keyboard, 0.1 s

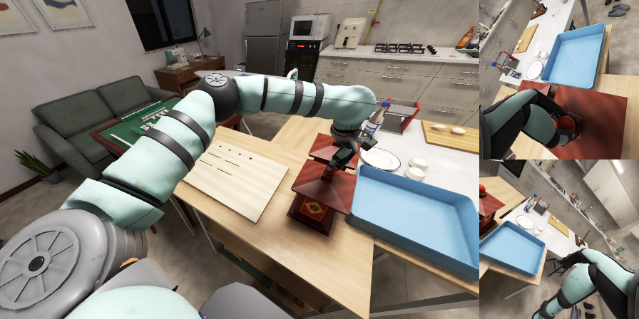R 448 183 17, 0 100 0, 83 1 56, 81, tips 13 -10 103, 18 89 104, 3 90 105. L 262 364 334, -32 93 -15, -84 -36 -41, 23, tips 14 -18 105, 17 -53 106, 3 -55 106. Base. Head 33 38. Camera 610, -4 68 73, 100 6 0

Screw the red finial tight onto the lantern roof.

L> s1 e12 x15
